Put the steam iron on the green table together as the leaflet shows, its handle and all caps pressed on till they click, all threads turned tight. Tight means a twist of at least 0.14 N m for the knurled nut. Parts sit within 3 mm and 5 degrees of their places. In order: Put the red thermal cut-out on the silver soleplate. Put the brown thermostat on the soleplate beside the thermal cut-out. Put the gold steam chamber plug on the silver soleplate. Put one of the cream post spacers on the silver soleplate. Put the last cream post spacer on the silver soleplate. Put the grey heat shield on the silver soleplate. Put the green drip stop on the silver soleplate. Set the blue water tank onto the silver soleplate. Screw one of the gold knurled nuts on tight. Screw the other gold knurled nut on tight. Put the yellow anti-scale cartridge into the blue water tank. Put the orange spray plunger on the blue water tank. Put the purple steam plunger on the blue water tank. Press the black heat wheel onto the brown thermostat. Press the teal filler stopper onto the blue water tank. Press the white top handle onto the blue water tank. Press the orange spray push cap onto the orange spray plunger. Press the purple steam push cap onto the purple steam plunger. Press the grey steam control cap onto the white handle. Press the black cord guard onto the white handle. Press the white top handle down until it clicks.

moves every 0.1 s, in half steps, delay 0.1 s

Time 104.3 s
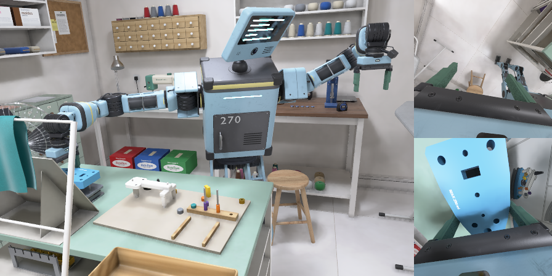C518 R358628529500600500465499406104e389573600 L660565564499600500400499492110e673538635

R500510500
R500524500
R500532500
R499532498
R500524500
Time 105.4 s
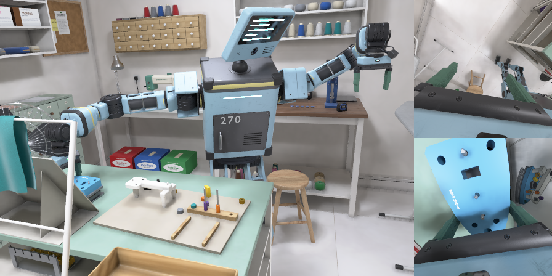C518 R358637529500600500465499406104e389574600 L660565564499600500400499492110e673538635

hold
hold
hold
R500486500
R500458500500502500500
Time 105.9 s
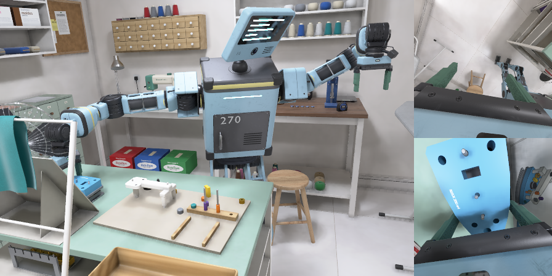C518 R358636529500600500466500406110e389574600 L660565564499600500400499492110e673538635

R522438496
R559432490
R594444484
R615464481
R625484479
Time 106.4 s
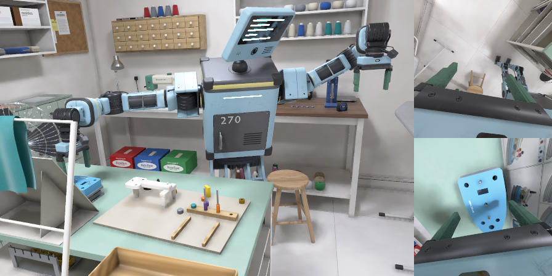C518 R373622526499600499465499406110e389571602 L660565564500600500400500492110e673538635

R628496477
R630500476501500497460
R630502476501500497460
R630502476499500498460
R628500477500500500460e519524442
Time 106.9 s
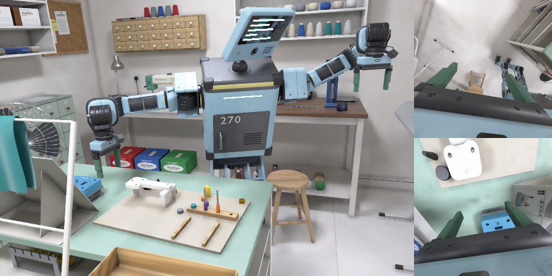C518 R407620520500600499465499406088e390575597 L660565564500600500400500492110e673538635

R629500479500500500460
R630500476499500498464
R628502477
R627500478
R628500477
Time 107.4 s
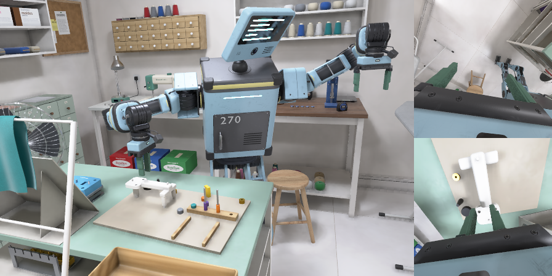C518 R445620513500600499465499406030e400584574 L660565564500600500400500492110e673538635

R628500477e566506414
R629500479e567482417
R628498477e572480422
R627500478e580478425
R628500477e588484430
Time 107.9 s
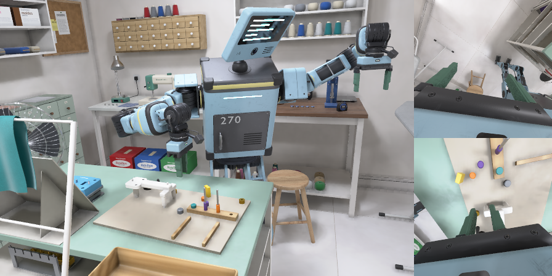C518 R476620507500600499465499406030e415583556 L660565564500600500400500492110e673538635

R628500477e596494437
R628506477e604502444
R625518479e607506454
R620532479e606512463
R604552482e593522476
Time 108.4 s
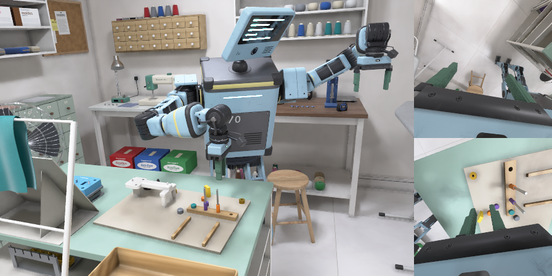C518 R510623501500600499465499406030e441582539 L660565564500600500400500492110e673538635

R575574487e567532488
R542572491
R515554495
R502528499
R498514501
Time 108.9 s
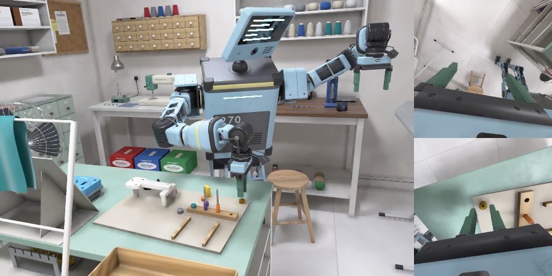C518 R525638498500600499465499406030e457588536 L660565564500600500400500492110e673538635

hold
hold
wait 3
R498500501
hold
hold
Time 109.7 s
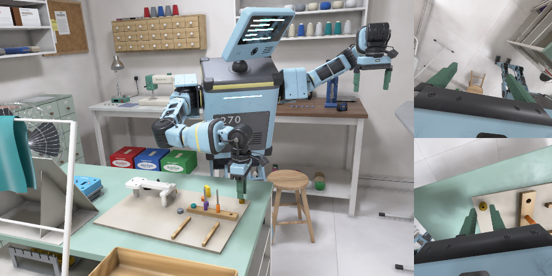C518 R525639498500600499465499406030e457589536 L660565564499600500400499492110e673538635

hold
R500514500
R501526502
R501528502501500497500
R502522499
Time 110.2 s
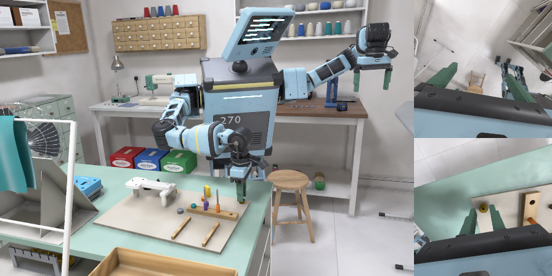C518 R525642498500600499465499406030e457591536 L660565564499600500400499492110e673538635

R499514498500500500500
hold
R500500500
R500500500500500500470
hold
